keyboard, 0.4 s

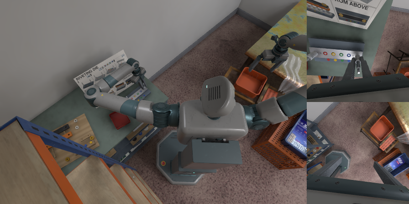R 685 939 659, 0 100 0, 100 0 -4, 128. L -109 1182 681, 22 97 -13, 53 -1 85, 20. Base. Camera 1253, -3 91 42, 100 3 0

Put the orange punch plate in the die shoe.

L> z28
